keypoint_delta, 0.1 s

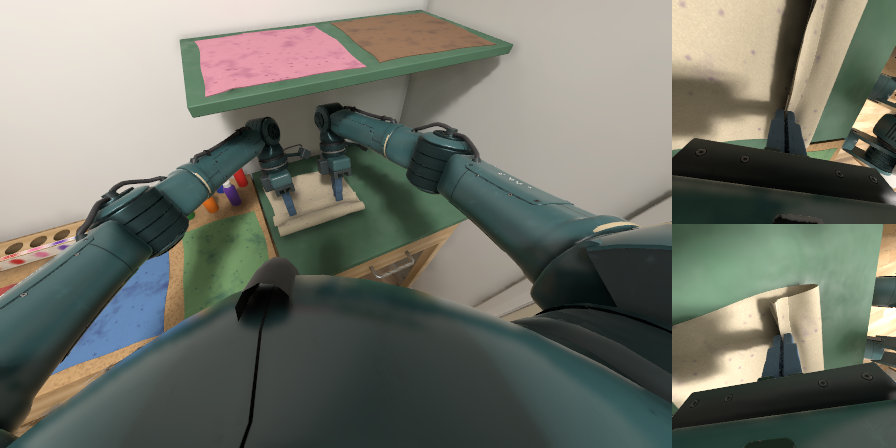R 6 481 449, 10 92 -37, 37 -38 -85, 2. L -123 482 395, 20 92 -33, 36 -38 -85, 2. Base. Head -13 54. Camera 1310, 0 81 59, 100 0 0

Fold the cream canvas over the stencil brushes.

R500502502498502504502498496 L500502502502498496498502504 B500500500
